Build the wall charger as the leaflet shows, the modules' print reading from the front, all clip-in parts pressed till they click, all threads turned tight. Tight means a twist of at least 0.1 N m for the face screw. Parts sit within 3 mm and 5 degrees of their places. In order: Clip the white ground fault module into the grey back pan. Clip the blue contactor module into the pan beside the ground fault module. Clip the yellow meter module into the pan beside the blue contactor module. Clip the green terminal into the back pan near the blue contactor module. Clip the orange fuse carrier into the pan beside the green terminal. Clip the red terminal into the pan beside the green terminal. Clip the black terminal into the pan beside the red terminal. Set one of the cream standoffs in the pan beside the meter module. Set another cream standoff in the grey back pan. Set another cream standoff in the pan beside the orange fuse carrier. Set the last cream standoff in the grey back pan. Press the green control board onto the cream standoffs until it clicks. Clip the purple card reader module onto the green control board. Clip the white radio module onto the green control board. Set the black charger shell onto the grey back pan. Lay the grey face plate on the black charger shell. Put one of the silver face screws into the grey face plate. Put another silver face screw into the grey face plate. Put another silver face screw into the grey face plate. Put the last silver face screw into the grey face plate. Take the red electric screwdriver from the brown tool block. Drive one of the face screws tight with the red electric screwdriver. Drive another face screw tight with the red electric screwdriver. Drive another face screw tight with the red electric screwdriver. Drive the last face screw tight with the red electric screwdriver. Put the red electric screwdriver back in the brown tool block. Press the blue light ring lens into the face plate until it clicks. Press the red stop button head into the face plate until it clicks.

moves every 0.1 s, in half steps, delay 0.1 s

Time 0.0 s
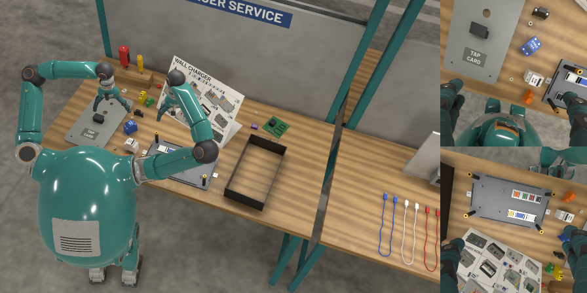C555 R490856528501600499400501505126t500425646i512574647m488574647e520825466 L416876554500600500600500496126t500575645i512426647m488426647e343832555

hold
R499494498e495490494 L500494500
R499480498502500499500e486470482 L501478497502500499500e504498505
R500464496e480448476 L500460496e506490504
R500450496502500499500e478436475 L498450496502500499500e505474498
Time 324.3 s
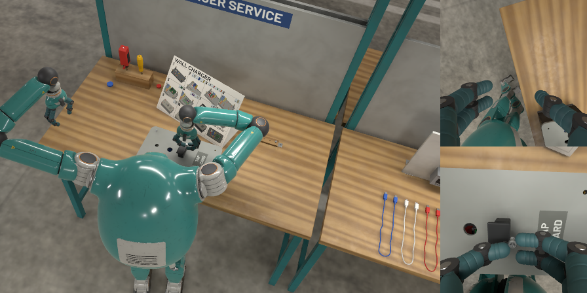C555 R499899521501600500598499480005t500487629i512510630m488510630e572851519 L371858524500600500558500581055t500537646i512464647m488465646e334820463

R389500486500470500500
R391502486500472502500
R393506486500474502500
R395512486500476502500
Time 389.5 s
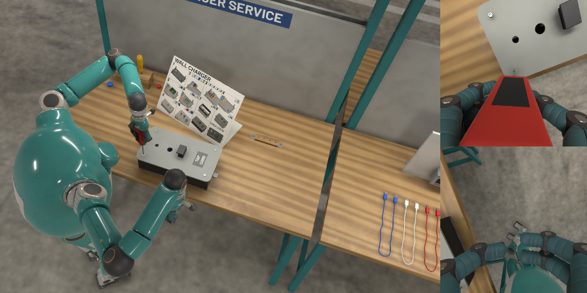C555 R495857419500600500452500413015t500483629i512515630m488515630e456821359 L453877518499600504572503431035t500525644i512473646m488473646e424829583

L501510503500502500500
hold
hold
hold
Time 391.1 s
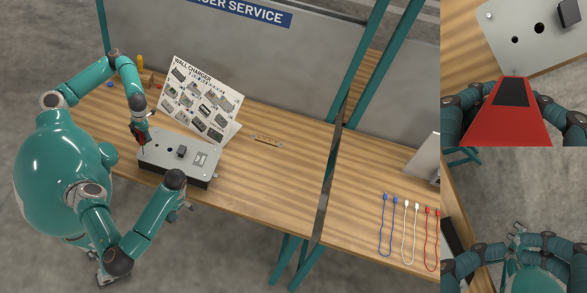C555 R495857419500600500452500413015t500483629i512515630m488515630e456821359 L453878518499600504571504429035t500525644i512473646m488473646e424830583

hold
L499510502500502500500
hold
hold
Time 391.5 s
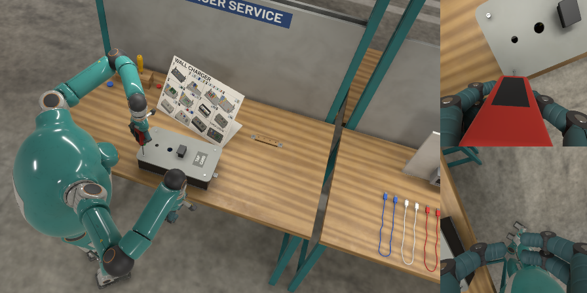C555 R495857419500600500452500413015t500483629i512515630m488515630e456821359 L453878518499600504570503429035t500525644i512473646m488473646e424830583

hold
L502510501
hold
L499510502502502501500
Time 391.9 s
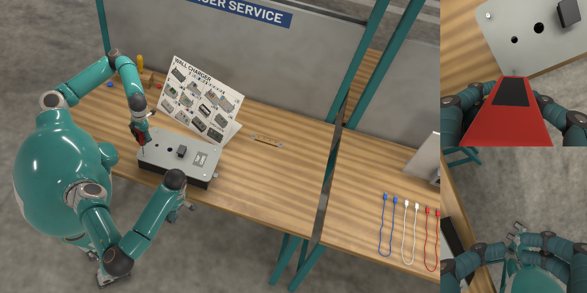C555 R495857419500600500451500413015t500483629i512515630m488515630e456821359 L453878518499600504570503429035t500525644i512473646m488473646e424830583

hold
hold
L499510502499502502500
hold
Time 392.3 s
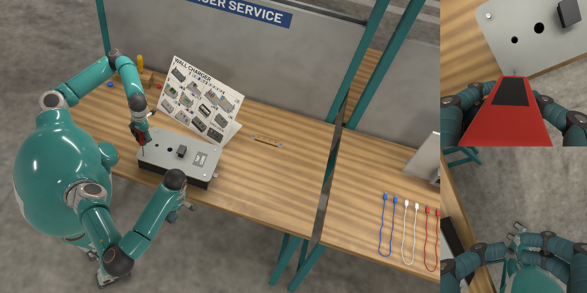C555 R495857419500600500451500413015t500483629i512515630m488515630e456821359 L453878518499600504570504429035t500525644i512473646m488473646e424830583

L500498500500500500500
hold
hold
hold
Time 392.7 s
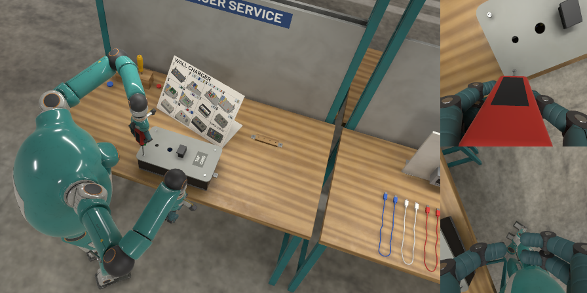C555 R495857419500600500452500413015t500483629i512515630m488515630e456821359 L453878518498600504572504430035t500525644i512473646m488473646e424830583

hold
L500500500500496500500
L500496500501488498500
L500484500501490498500
L502466505500494500500
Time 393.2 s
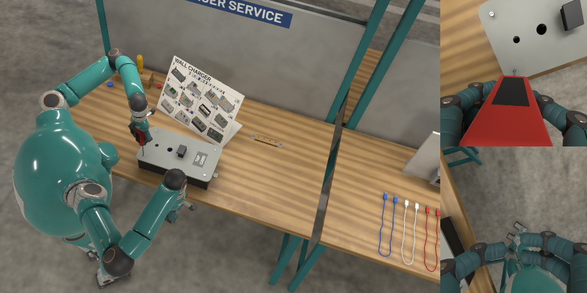C555 R495857419500600500451500413015t500483629i512515630m488515630e456821359 L453878518498600504575504434035t500525644i512473646m488473646e424829583

L511458528500488500500
L519460555500476500500e463468524
L526474576500466500500e451468534
L530490587500458500500e452486536
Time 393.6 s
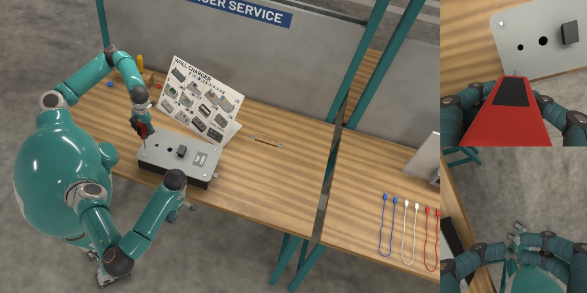C555 R495857419500600500452500413015t500483629i512515630m488515630e456821359 L455870524498600504582504443035t500525644i512473646m488473646e420824585

L533502591500458500500e460504534
L532506588500464500500e467508530
L528510577500472500500
L521512560500482500500
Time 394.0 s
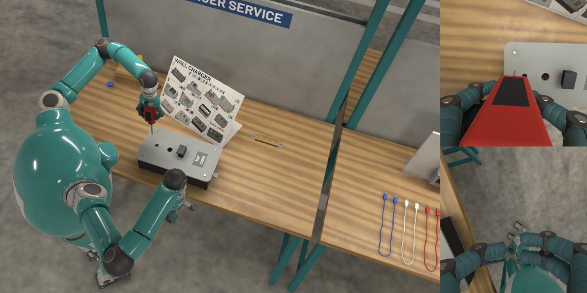C555 R495857419500600500451500413015t500483629i512515630m488515630e456821359 L462869544497600503595503470035t500525644i512473646m488473646e410823593

L513512536501492498500
L505516516
L502512505
hold
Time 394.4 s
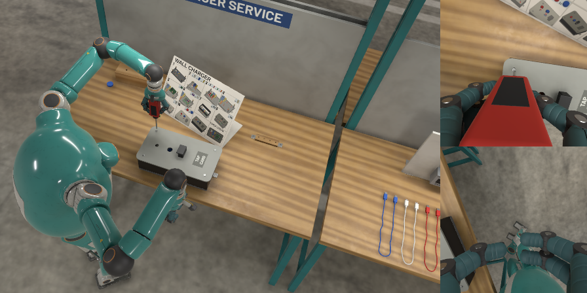C555 R495857419500600500452500413015t500483629i512515630m488515630e456821359 L465873553497600502598503478035t500525644i512473646m488473646e408826595

hold
hold
L497504496
L496510496502500501500
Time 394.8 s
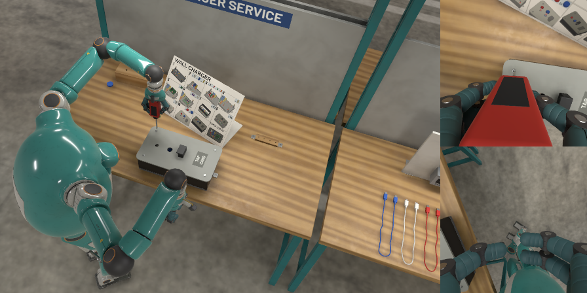C555 R495857419500600500451500413015t500483629i512515630m488515630e456821359 L465874553497600502598503478035t500525644i512473646m488473646e408826596

L496508498
L498502499
hold
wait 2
L500506500
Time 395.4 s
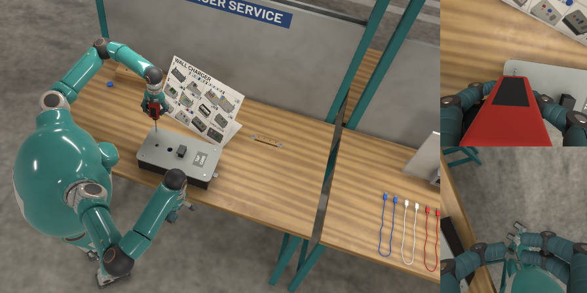C555 R495857419500600500452500413015t500483629i512515630m488515630e456821359 L464875553497600503598504478035t500525644i512473646m488473646e408827596

L500514500
L500518500499502502500
L500522500
L499520502
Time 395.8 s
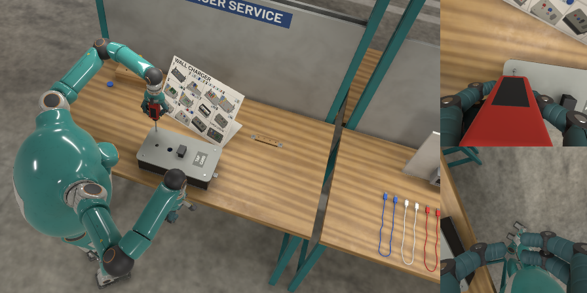C555 R495857419500600500452500413015t500483629i512515630m488515630e456821359 L464876552497600503597504478035t500525644i512473646m488473646e408828596

L499516502
L499512502
L499512502500502500500
L499510502
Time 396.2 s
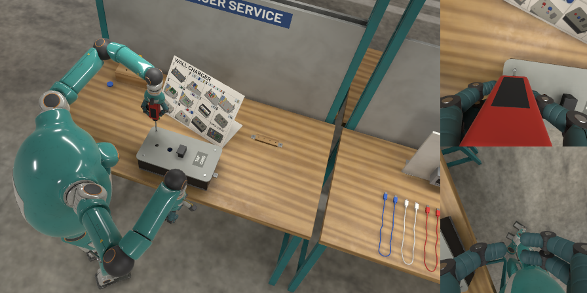C555 R495858419500600500451500413015t500483629i512515630m488515630e457821359 L464877552497600503597504477035t500525644i512473646m488473646e408828596

hold
hold
hold
hold
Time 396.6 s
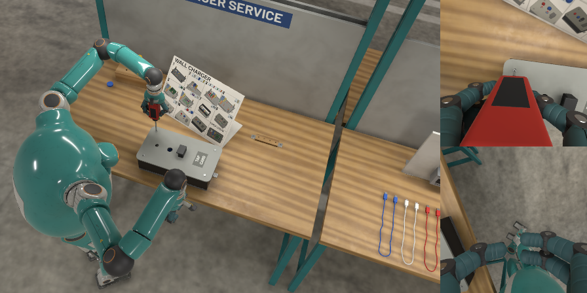C555 R495858419500600500452500413015t500483629i512515630m488515630e456821359 L464877552497600503597503476035t500525644i512473646m488473646e408828596

hold
L499510502
hold
L499512502499502502500
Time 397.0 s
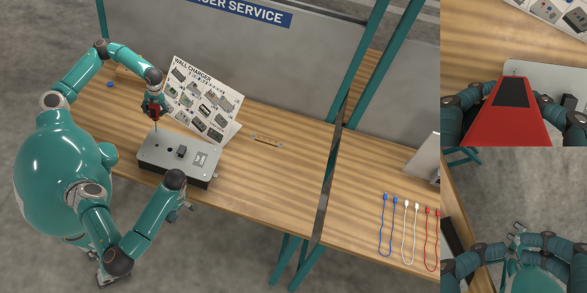C555 R495857419500600500452500413015t500483629i512515630m488515630e456821359 L464877552497600503597503476035t500525644i512473646m488473646e408828596

hold
hold
L500512500502502501500
hold
